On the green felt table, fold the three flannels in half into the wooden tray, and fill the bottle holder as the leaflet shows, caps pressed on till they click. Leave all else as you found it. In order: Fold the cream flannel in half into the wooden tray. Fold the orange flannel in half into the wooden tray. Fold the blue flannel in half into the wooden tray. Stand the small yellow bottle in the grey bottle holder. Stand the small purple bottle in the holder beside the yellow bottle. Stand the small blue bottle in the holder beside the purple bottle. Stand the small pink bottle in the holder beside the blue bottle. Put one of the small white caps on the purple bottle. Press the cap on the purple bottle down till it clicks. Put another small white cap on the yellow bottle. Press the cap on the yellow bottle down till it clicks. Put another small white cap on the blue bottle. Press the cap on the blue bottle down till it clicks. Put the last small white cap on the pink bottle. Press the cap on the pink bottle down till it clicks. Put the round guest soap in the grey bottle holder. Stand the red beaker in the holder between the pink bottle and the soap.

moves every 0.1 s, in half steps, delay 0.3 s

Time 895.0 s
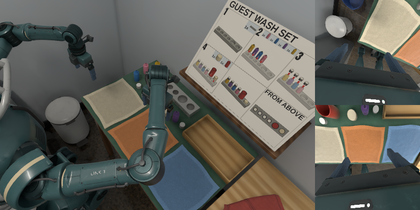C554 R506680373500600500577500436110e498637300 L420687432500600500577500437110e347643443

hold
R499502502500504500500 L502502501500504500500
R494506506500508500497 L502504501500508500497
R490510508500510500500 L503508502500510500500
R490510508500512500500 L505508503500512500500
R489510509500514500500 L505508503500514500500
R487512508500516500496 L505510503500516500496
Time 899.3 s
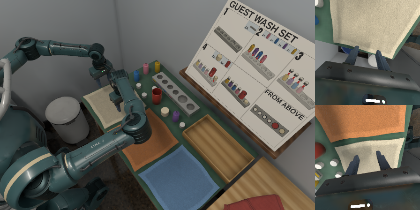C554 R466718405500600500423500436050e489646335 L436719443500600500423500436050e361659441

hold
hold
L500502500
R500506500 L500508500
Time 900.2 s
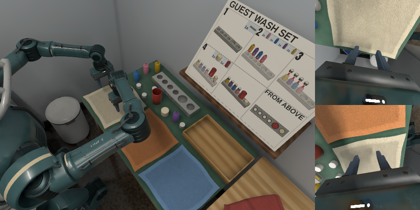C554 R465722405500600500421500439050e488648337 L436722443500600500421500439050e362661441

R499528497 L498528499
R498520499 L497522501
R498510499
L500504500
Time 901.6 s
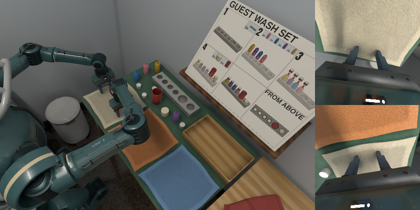C554 R464732404500600500421500439050e488653337 L436732443500600500421500439050e362666440

L500508500
L500506500500498500500
L500506500
hold
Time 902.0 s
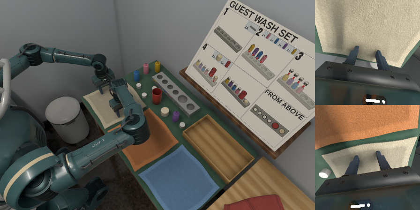C554 R464732404500600500421500439050e488653338 L436733443500600500421500439050e362667440

hold
R500506500500498500494 L500506500500500500494
hold
R500508500500500500500
hold
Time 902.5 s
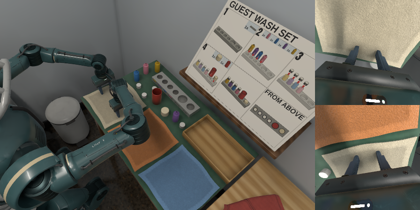C554 R464732404500600500421500439050e488653338 L436733443500600501421500439050e362667440

R500506500500500500493 L502508501500500500493
hold
R502508501
hold
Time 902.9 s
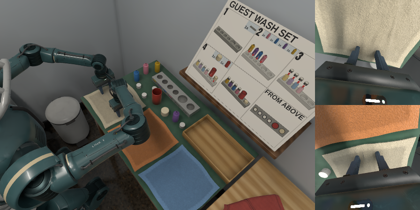C554 R464732405500600500421500439041e488653338 L436733443500600501421500439041e362667440

R500508500498500499494 L499506502500500500494
hold
R500506500500500500500 L499508502500500500497
hold
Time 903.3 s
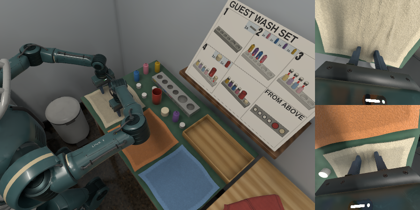C554 R464732405500600500421500439035e488653338 L436733443500600501421500439035e362667440

R500508500500500500493 L499508502500500500495
hold
L499506502
hold
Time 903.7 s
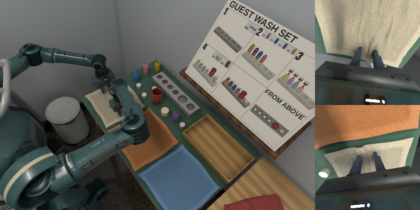C554 R464732405500600500421501439027e488653338 L436733443500600501421501439027e362667440

R500508500499500502493 L499508502499500502493
hold
hold
hold
R501508498500500500493 L500508500500500500493
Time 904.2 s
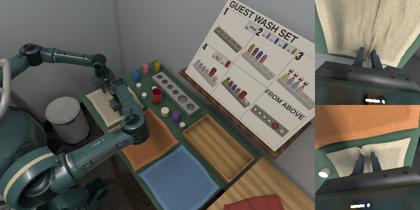C554 R464732405500600500421500439021e488653338 L436733443500600500421500439021e362667440

hold
hold
hold
R501508498498500499493 L499506502500500500493
hold
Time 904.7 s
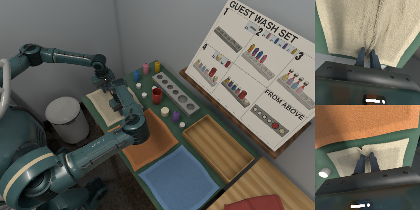C554 R464732405500600501421500439016e488653338 L436733443500600500421500439016e362667440

L501508503
hold
R501508498500500500495 L501508503500500500495
R501508498500500500495
L499508502
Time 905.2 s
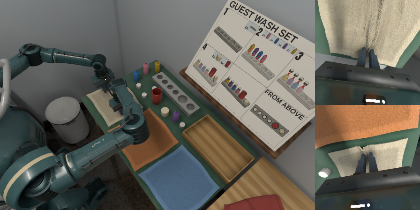C554 R464732405500600500421500439010e488653338 L436733442500600500421500439011e362667440

hold
hold
L499506502
hold
L499508502
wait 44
R503504499 L499500502
R503498499 L499494502
R503492499 L499490502
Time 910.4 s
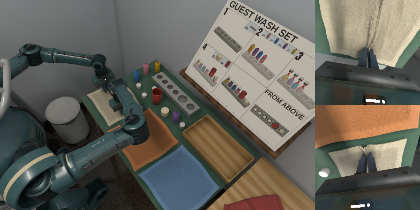C554 R464732405500600501421501439007e488653338 L436733442501600500421501438007e362667440

R503486499 L499486502
R501482498497502501500 L499484502500502500490
R501482498 L500482500
R500482500 L500482500
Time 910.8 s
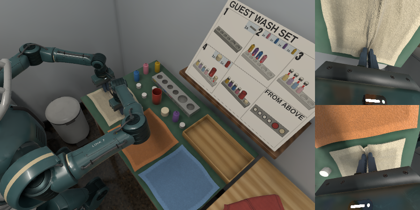C554 R464730405500600500421500439007e488652337 L436731443500600500421500439006e361666440

R500482500 L497480501
R503480499 L497478501
R503476499 L500476500
R500474500 L500474500501500503500
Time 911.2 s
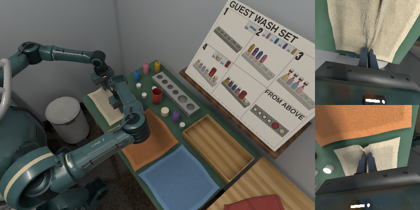C554 R464726405500600499421499439007e488650337 L436727443500600500421500439005e361664441

R500474500 L498472499
R501472498 L498470499500500500500
R501468498 L498468499
R501464498 L498466499
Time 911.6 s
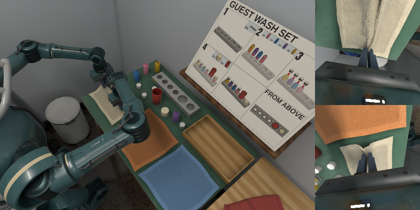C554 R464722405500600499421499439007e488648337 L436722442499600500421499439005e361663441

R502462497 L499462497
R503458495500498500500 L499458494e502474501
R503458492e502484494 L498458492500498500500e500472500
R503460492500498500500e501476488 L499460490
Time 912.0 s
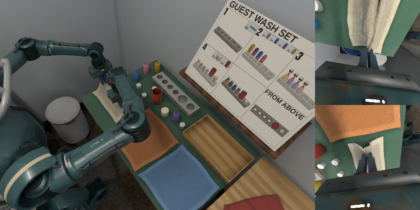C554 R465714405500600499421499439007e488645336 L436715442500600500421500439005e361660441

R504462491e501476488 L499462490500498500500
R505462489498498499500 L501462488502496501500
R503470488498496499500 L500470486
R506476487500496500500 L501476484500496500500
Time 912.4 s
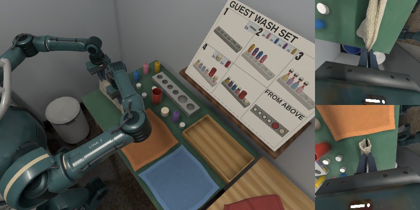C554 R465705403500600500421500438007e489641333 L436706440500600500421500438005e361655441

R507480486500496500500 L499480483
R507482483500496500500 L500482478500496500500
R506484480498494499500 L499484476500494500500
R507484478498494499500 L501484474500494500500
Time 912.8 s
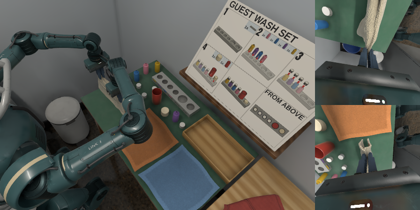C554 R466699401500600500423500436007e489637330 L436699437500600500423500436005e361651441

R508486477500494500500 L500486471499494502500
R508488477500494500500 L501488469499494502500
R509490475500494500500 L501490469500494500500
R509490475500494500500 L500490471500494500500
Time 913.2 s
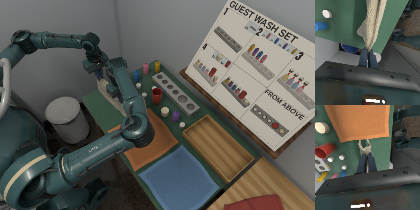C554 R468695396500600500426500433007e491635325 L436695430500600500426500433005e362649440

R508492477498494499500 L501492469500494500500
R508494477498494499500 L501494469502494501500
R508494477500494500500 L500496471502494501500
R507494478500494500500 L499496473500494500500
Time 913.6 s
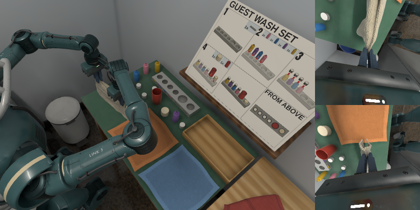C554 R470692391500600500429500430007e493635320 L436693424500600500429500430005e364648440

R508496481 L499496476500494500500
R508498481500496500500 L501496477500494500500
R508498481500494500500 L501498477500496500500
R507498483 L500498478500496500500
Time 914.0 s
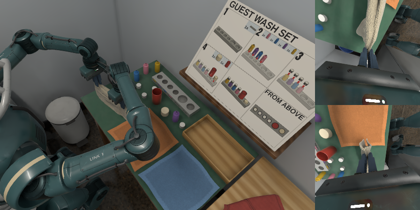C554 R471692386500600500432500427007e494634316 L436693418500600500432500427005e365648439

R506498484498496499500 L501498481500496500500
R506498484498496499500 L499500483500496500500
R504500486500496500500 L499500483499496502500e505490496
R504500491 L499500490e505490496
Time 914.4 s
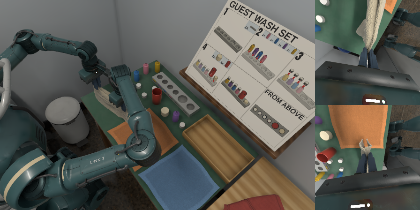C554 R472691382500600500434500425007e496635311 L437692413500600500434500425005e367647438

R502500497 Le500500500
hold
hold
hold
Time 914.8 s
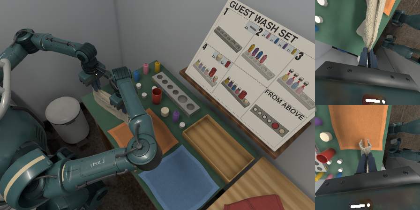C554 R473691380500600500436500424007e496635309 L437692410499600500436499424005e368646437

hold
hold
hold
hold
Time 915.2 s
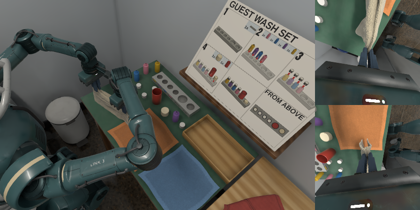C554 R473691380500600500436500424007e496635309 L437692410500600500436499424005e368646438

hold
hold
hold
hold
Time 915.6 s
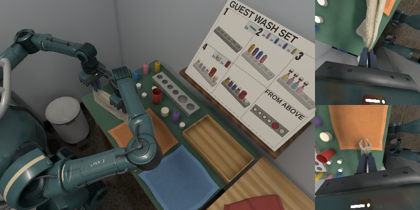C554 R473691380500600500436500424007e496635309 L437692410500600500436499424005e368646438

hold
hold
hold
hold
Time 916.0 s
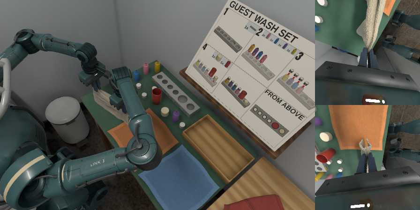C554 R473691380500600500436500424007e496635309 L437692410500600500436499424005e368646438

hold
hold
hold
hold
hold
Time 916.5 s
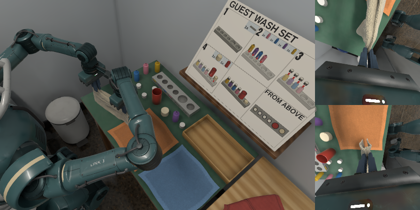C554 R473691380500600500436500424007e496635309 L437692410500600500436499424005e368646438

hold
B501498499
B502495497
B503490495
B505485494
B507481492
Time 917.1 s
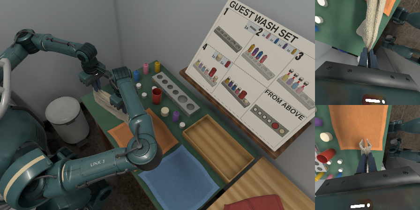C554 R474691380500600500435500424007e497635309 L438692410500600500435499424005e369646437

B508477489
B508474487
B509471486
B511468485
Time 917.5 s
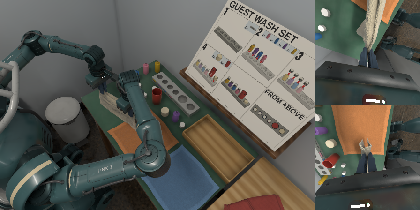C554 R482691375500600500434500425007e502635305 L446692406500600500434499425005e376646435

B512465485
B512464484
B512463483
B512462482
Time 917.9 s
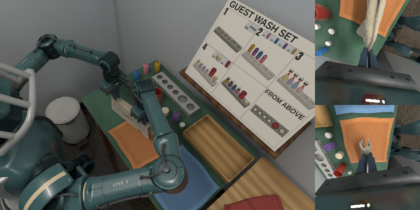C554 R499691364500600500430500428007e517635291 L465692396499600500430499428005e398646428

B512463482
B512464483
B512464484
B512465484
